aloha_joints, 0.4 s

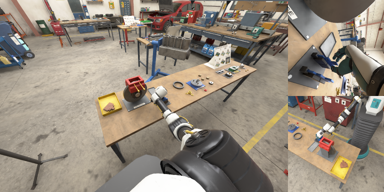R joints 21 29 61 -7 -43 -2, 519 -590 86, -4 -57 -82, 99 -12 3, 22, tips 15 28 125, 24 65 125, 6 65 126, -10 40 66, -21 39 60. Torso joints 403. Base. Head -35 44. Camera 63 -53 748, 57 -41 -71, -58 -81 0
[0.371, 0.501, 1.060, -0.123, -0.756, -0.043, 0.23, 0.015, 0.028, 0.125, 0.024, 0.065, 0.125, 0.006, 0.065, 0.126, -0.010, 0.040, 0.066, -0.021, 0.039, 0.060, 0.403, 0.000, 0.000, 0.000, -0.618, 0.774]

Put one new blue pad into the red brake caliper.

[0.371, 0.501, 1.061, -0.122, -0.757, -0.043, 0.05, 0.015, 0.038, 0.124, 0.024, 0.056, 0.125, 0.007, 0.055, 0.125, -0.010, 0.040, 0.066, -0.021, 0.039, 0.060, 0.403, 0.000, 0.000, 0.000, -0.618, 0.773]
